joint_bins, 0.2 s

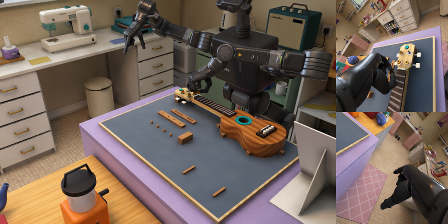R joints 121 81 -72 114 -92 92 -148, 424 -386 179, 0 0 -100, 100 0 0, 72, tips 15 -12 123, 15 106 124, 6 44 74, -10 40 66, -22 39 59. L joints 133 48 -104 122 99 -52 25, 424 77 104, 2 -2 -100, -62 78 -2, 3, tips 18 -34 106, 18 -58 108, 6 -45 63, -10 -43 56, -22 -42 51. Torso joints 165. Base. Camera 1245 871 686, -55 -66 -51, -77 64 -1

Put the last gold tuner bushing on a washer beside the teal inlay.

128 128 128 128 128 128 128 191 128 128 128 128 128 128 128 128 128 128 128 128 128 128 128 140 93 128 136 96 116 218 0 128 128 128 128 128 128 128 128 128 128 128 128 128 128 128 128 128 128 128
